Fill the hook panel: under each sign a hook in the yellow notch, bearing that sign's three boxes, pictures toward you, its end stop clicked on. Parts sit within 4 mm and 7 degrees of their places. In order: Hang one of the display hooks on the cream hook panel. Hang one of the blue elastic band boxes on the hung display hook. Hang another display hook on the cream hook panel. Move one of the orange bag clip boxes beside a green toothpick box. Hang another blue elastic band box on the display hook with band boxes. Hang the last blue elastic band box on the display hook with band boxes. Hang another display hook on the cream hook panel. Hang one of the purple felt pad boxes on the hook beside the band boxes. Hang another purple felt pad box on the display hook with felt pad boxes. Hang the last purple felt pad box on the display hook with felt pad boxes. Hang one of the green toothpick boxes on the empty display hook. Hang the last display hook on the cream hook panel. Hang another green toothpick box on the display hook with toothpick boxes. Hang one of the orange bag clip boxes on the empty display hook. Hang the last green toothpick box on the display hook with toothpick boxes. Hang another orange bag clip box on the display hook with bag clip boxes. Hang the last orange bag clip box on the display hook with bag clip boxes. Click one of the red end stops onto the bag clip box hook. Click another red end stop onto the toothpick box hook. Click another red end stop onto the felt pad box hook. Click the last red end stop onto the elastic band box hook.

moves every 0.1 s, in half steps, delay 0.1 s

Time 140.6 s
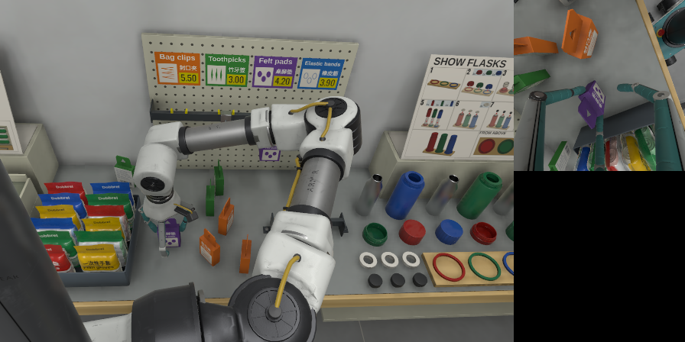C546 R462715399499599514417507445068t500462700i540524699m469518700e546612392

hold
hold
R498500498
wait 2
R500472498
R500442498
R500404498
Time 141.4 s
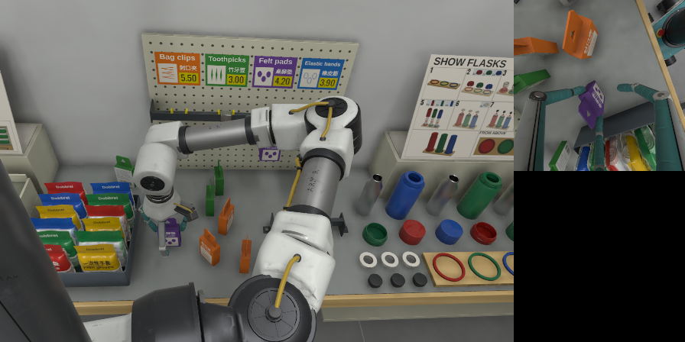C546 R462713399499599514417507445068t500462700i540524699m468518700e546612392

R500382498e523440483
R504374500
R512382503
R535402514
R558426527
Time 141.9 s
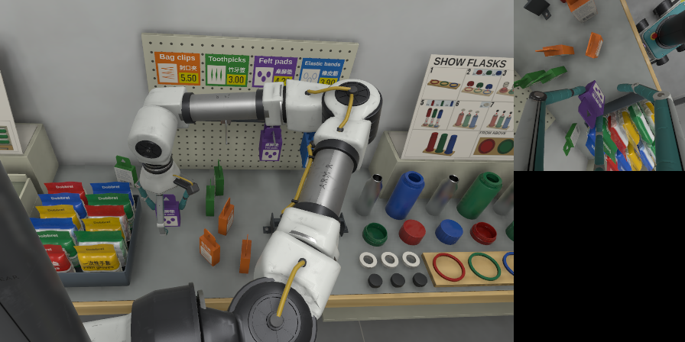C546 R463690399498599514417507445068t500462700i540524699m468518700e550601388

R584452541
R605470552
R621482559500498500500e603518436
R630484563
R632486565
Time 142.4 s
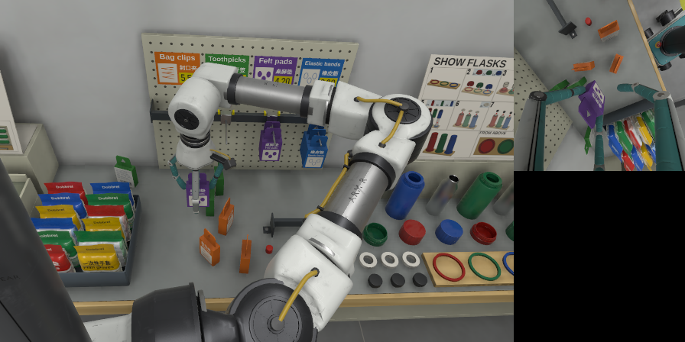C546 R483681409498599514417506444068t500462700i540524699m468518700e568600378

R634486565
R634486567502498498500
R634486565
R628486563e551520445
R617488558e539512454
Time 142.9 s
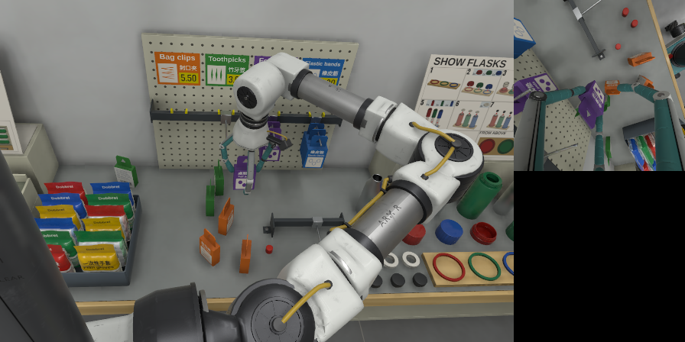C546 R512679424497599514418506443068t500462700i540524699m468518700e585606364

R591488545
R564490531
R533492514
R512496505
hold
